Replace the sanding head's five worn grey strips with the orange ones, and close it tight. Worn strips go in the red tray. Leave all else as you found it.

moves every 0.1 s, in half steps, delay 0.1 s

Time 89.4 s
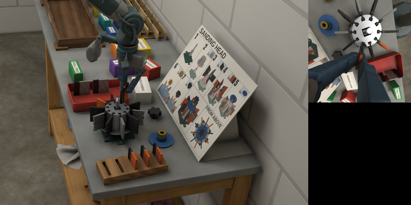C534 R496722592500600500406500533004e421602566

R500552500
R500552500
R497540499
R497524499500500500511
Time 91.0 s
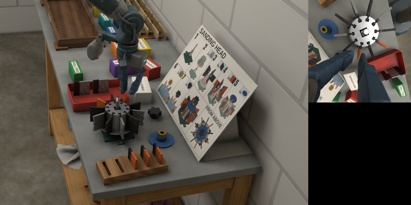C534 R496719591500600500411500546017e420601566

R536480455500596500500
R538490452500604500500
R537492453501604498500
R531510460501590498500
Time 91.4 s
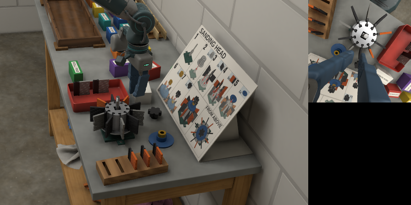C534 R504715582500600500461500592017e423603561

R524534470500570500500
R515552484500538500500
R504556494500514498500
R496554496
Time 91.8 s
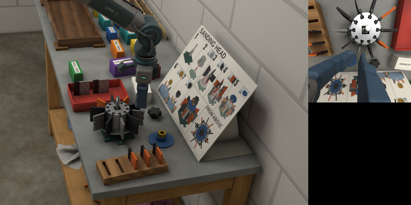C534 R509723576499600500503500600017e428610558

R496550496
R498542496
R498528498500498498483
R498514498
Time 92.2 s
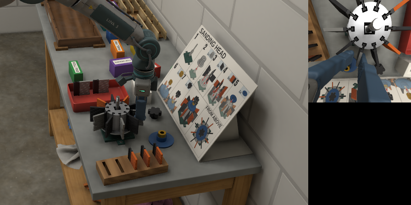C534 R509733576500600500503500600017e430615558

R498502500500500500500
hold
hold
hold
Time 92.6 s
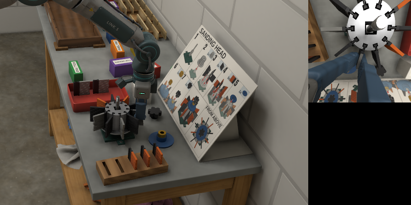C534 R509735575500600500503500600004e431616558

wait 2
R498476500
R496452498
R496436498
R496432500
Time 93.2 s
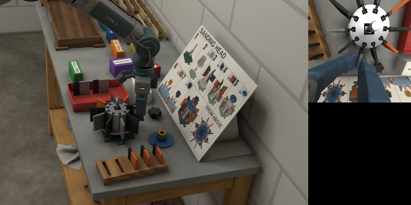C534 R509729575500600500503500600004e429613558

R498432500
R494432504
R476440518
R457452537500498500500
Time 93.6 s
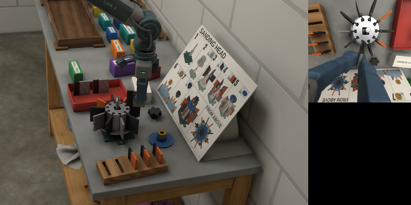C534 R508715576500600500503500600004e426606557

R437476559
R425498573500496500500
R417510579500492500500
R416510578500490502500
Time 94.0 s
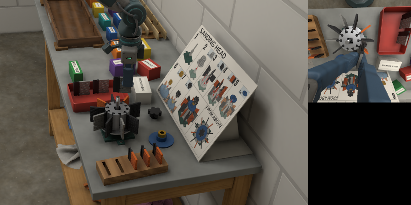C534 R495712589500600500500500600004e418597562

R417508577500486502500
R417510577500484502500
R417510577500480500500
R419510577502476500500
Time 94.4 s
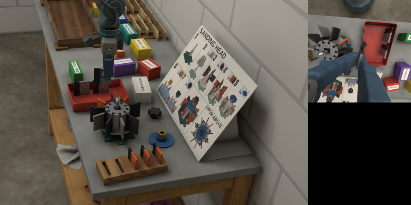C534 R478714605500600499490501599004e410591571

R422516571502474500500
R432526563502478502500
R454536541502486502500
R476538519502492501500
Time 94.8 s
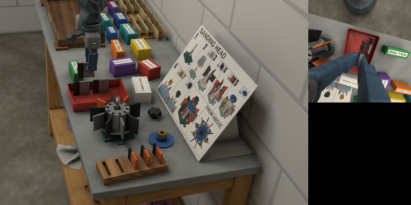C534 R463719620500600500473500596004e404589580

R493526502
hold
R499496497500500500500
hold
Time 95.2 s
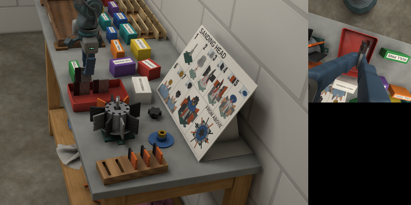C534 R462724621500600500471500596004e404592582

hold
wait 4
R501498496
hold
hold
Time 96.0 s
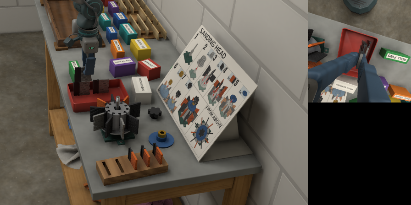C534 R462724621500600500471500596004e405592582

hold
R499512497
R499530497
R499548497
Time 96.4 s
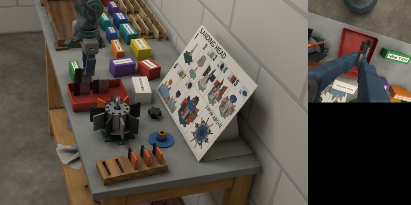C534 R462726621500600500471500596004e405592582

R501554498
R501556498
R499552497
R498540499
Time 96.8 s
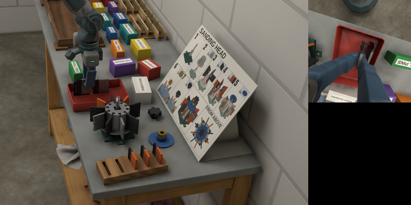C534 R462738621500600500471500596004e409599585

R498524499501500498511
R499508497
hold
hold
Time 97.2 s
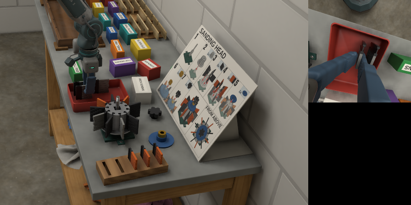C534 R462742621500600500471500596016e411603587

hold
hold
R497476501
R496454505
R497434503
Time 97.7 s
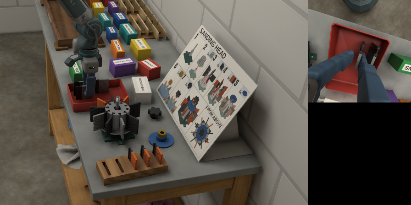C534 R462741621500600500471500596017e411602587

R497426497
R500420492499502502500
R502424480499506502500
R509444448500520500500
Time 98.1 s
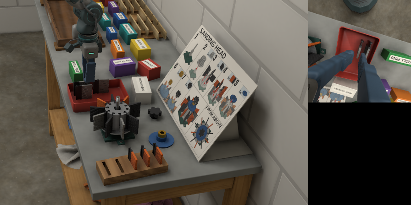C534 R462727621500600500472500596017e406594583

R517468413500534500500
R522488392500542500500
R524496388500544500500
R522498387500544500500
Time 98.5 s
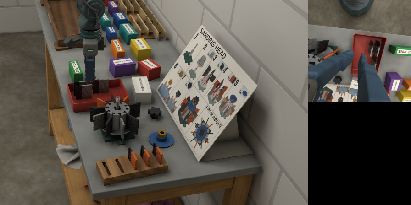C534 R465719606500600500492500600017e405587573

R522498386500544500500
R525500388500544500500
R531500390498544500500
R539498392498546500500
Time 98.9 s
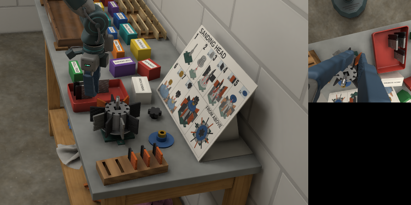C534 R471719583500600501524499597017e408585561

R545498394497546499500
R553498401497546499500
R560498404497544499500
R567498409499544498500
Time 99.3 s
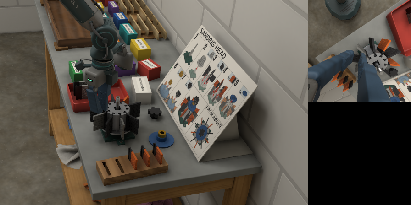C534 R480720561500600500555500584017e413587550

R569500409499544498500
R569498413499544499500
R568498413499544499500
R566506417498542499500
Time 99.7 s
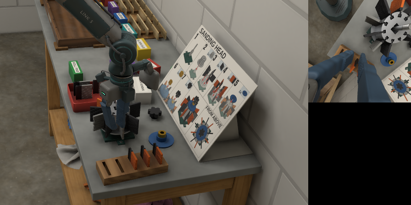C534 R495720542499600500579500562017e420595540

R560516425498538499500
R539528451499524497500
R517534477499512497500
R502524496
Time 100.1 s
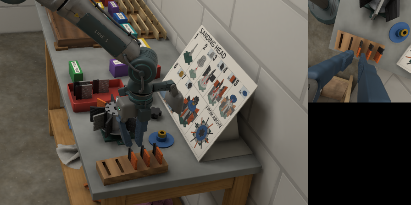C534 R507724526499600501592501539017e427606532

R499508502
hold
hold
hold
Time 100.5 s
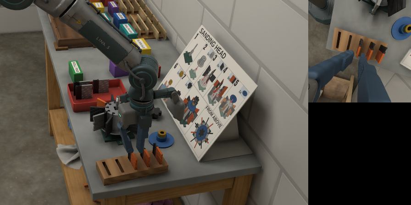C534 R508727526500600500593500537017e429608531

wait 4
R496496505
hold
hold
hold
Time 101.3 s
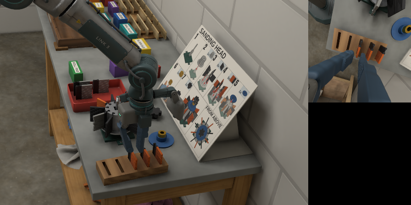C534 R508727526500600500593500538017e428608532

R497508503
R497522503
R497534503
R497540503
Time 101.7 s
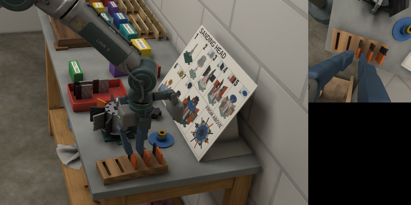C534 R508730526500600500593500538017e429609532

R496540500
R494538500
R494530500
R496520500
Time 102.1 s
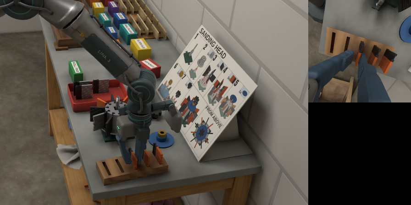C534 R507739526500600500593500538017e432614532

R497508501
R497500501
hold
R497496501500502500483
hold
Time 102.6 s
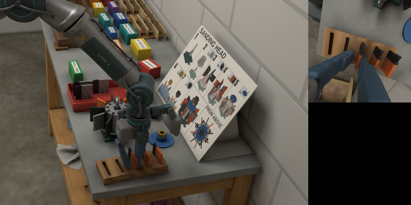C534 R507741526500600500593500538017e432616531

R497498501500500500500
hold
hold
hold
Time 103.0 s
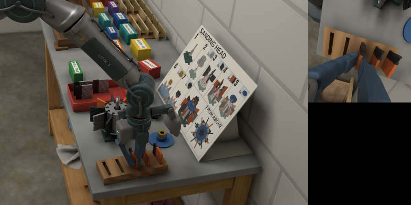C534 R507741526500600500593500537004e432616531

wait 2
R497476501
R497452501
R497432501
R495428502
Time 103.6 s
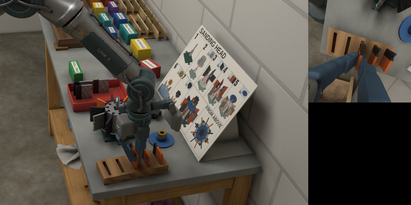C534 R507735526500600500593500537004e431613532

R497426503500498500500
R497426512500494500500
R499434539500474500500
R499448569499454502500
